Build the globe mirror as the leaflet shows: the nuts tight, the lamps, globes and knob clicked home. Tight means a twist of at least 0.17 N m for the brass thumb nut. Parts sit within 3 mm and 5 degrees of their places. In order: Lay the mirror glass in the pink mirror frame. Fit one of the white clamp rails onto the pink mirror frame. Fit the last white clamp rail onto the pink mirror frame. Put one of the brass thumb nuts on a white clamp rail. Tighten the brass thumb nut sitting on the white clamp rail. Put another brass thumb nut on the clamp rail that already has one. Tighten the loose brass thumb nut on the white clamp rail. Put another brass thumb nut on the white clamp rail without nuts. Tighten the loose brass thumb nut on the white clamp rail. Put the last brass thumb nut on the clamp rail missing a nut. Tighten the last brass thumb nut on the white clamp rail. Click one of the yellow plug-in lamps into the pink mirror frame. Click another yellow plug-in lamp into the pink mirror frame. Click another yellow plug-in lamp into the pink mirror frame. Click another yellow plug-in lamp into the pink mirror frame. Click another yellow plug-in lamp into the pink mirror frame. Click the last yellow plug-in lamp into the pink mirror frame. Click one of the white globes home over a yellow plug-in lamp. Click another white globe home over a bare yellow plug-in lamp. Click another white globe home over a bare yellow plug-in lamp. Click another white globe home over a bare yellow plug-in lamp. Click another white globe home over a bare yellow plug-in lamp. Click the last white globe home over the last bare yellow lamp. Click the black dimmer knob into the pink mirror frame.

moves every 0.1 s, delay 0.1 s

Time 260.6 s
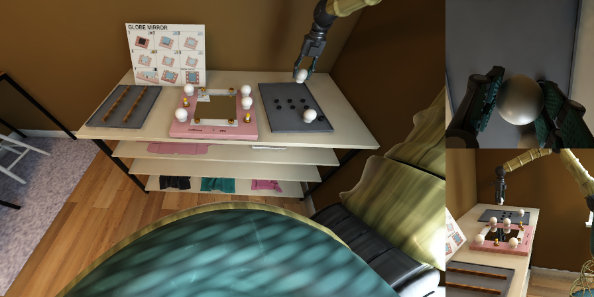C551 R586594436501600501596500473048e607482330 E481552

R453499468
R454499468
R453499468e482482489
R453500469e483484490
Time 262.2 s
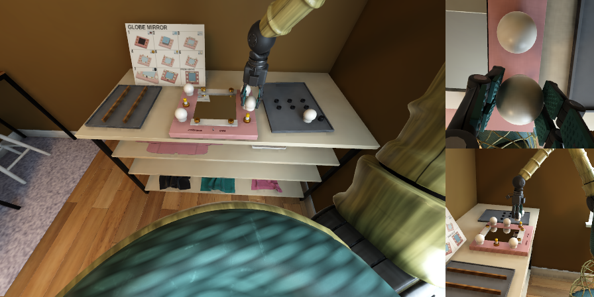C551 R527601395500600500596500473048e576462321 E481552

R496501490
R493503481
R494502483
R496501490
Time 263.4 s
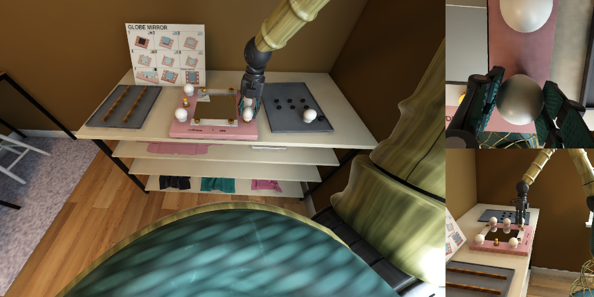C551 R525612388500600500596500473048e570463324 E481552

R500516500
R500513500
R500513500
hold
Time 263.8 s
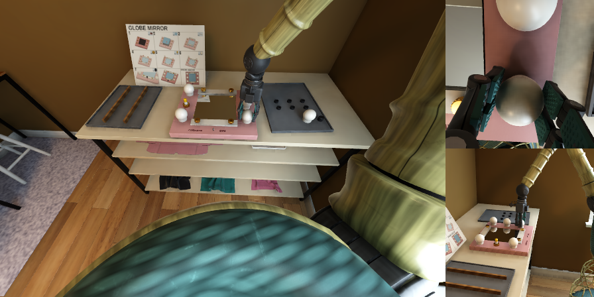C551 R525615389500600501596500473049e569464327 E481552

hold
hold
R500504500
R500498500
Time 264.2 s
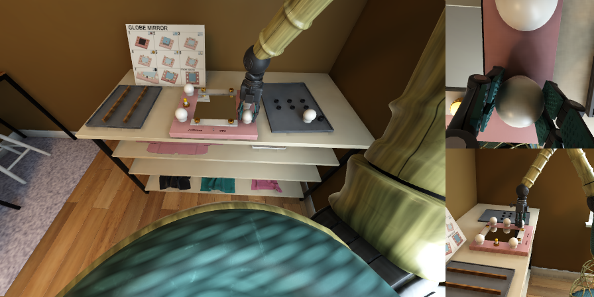C551 R525615389500600500596500473048e569464326 E481552

R500497500
hold
R499498500
hold
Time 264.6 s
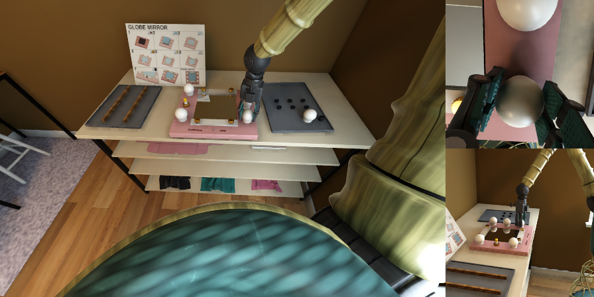C551 R525614388500600500596500473048e570464325 E481552

R500497500
R500486500
R499473500
R495459501e513490477
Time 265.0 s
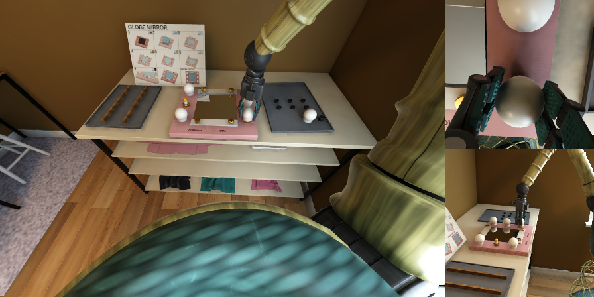C551 R525608389500600500596500473048e571462321 E481552

R489454505
R473467513
R458485521
R449497525
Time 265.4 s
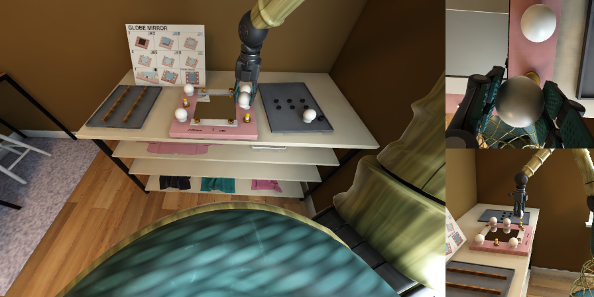C551 R517594393500600501596500473048e572459317 E481552

R448500525e466511526
R449500524
R450500525
R449500525
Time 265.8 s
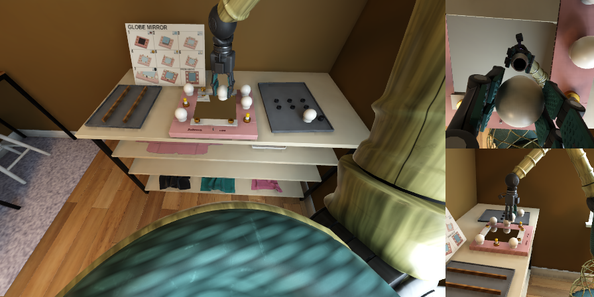C551 R495594403501600500596499473048e556463327 E481552

R449500524
R450500525e466517522
R450501525e467519522
R452506524
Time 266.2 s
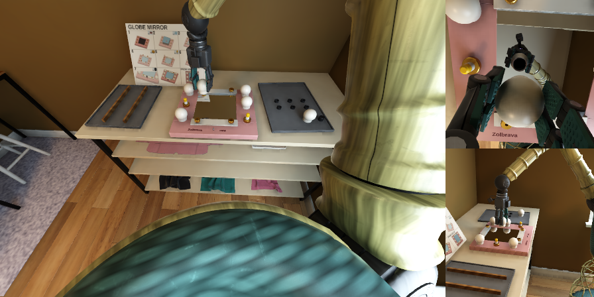C551 R470594416501600500596499473048e536471338 E481552

R455511522
R466516517
R479518511
R491512505
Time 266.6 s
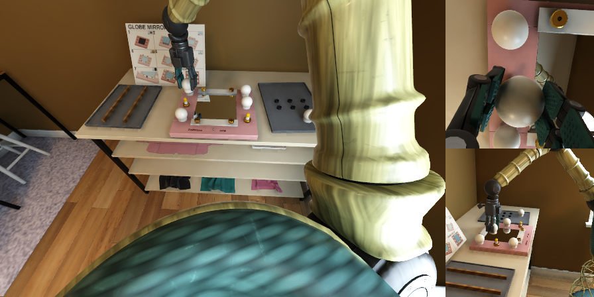C551 R456599422501600500596499474048e525478344 E481552

hold
hold
hold
hold
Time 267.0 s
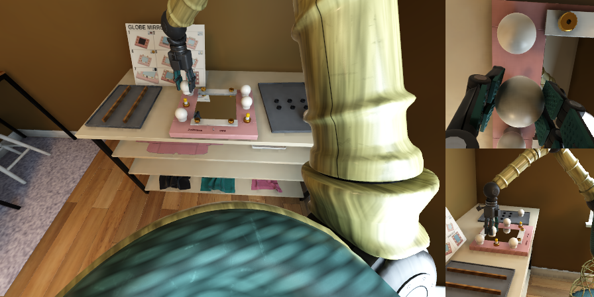C551 R454601423500600500596500474048e523480346 E481552

hold
R496503489
R493506480
R494505482
R497502490
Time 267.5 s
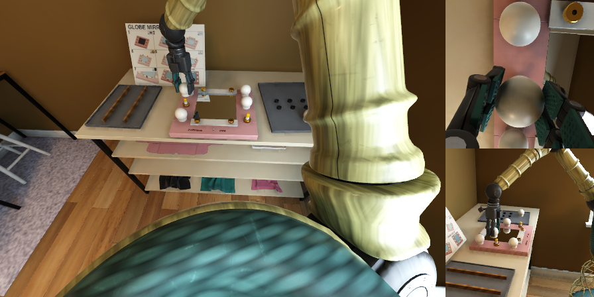C551 R453603419500600500596500474048e521479344 E481552

R499503496
R499505499
R499507499
R500509500e501505505
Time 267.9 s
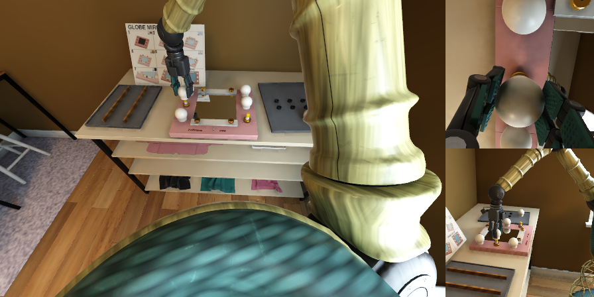C551 R452605416500600500596500474048e520479343 E481552

R500514500
R500520500
R500522500
R500520500
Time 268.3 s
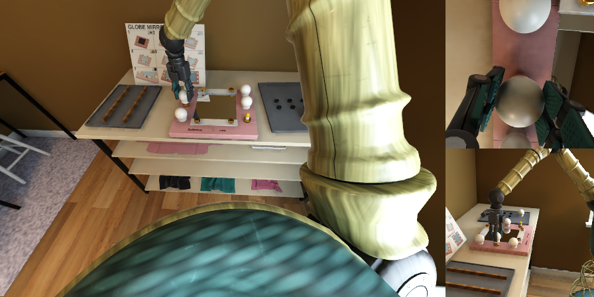C551 R452610416500600500596500473048e519481346 E481552

R500516500
R500513500
R500513501
hold
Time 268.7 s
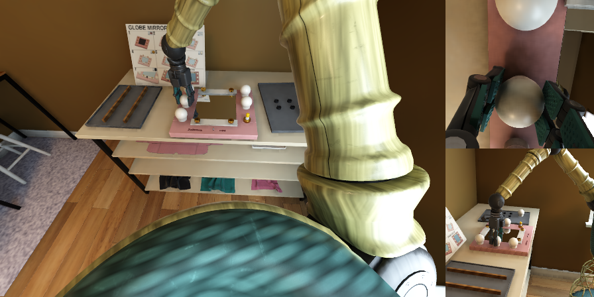C551 R452615417500600500596500473048e518484348 E481552

hold
R500505501500500500500
R500498500
R500497500
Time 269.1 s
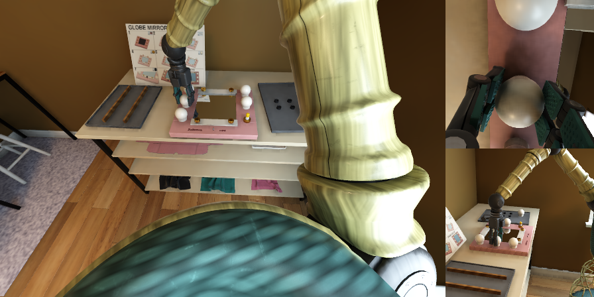C551 R452615416500600500596500473048e518483347 E481552

hold
hold
R500497500500500500518
hold
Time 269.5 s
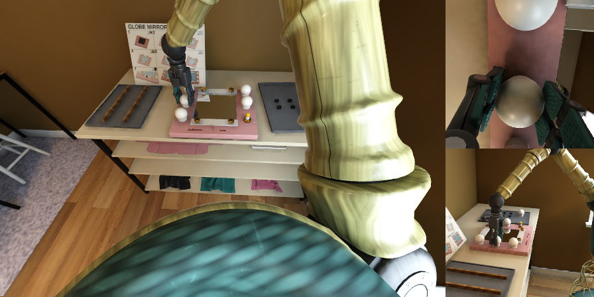C551 R452615416500600500596500473048e518483347 E481552

R500497500
hold
R500494500
R500481499
